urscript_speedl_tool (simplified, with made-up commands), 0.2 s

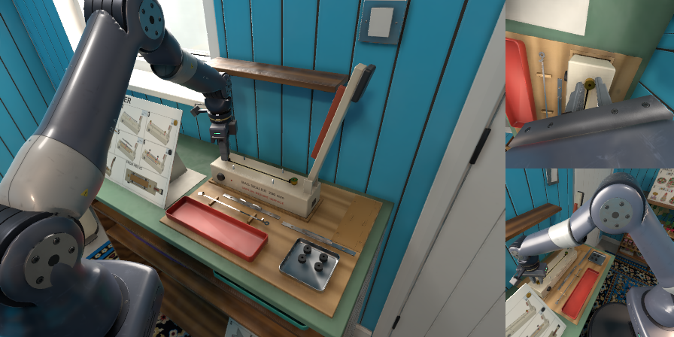R -116 496 768, 0 100 0, 12 0 99, 24. Base. Camera 600, -3 59 81, 100 6 0

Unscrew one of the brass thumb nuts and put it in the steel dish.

speedl(in_tool([-0.005, 0.002, -0.003, 0.00, -0.01, 2.11]), a=5)
rq_move(200)
set_base([0.000, 0.000, 0.00])
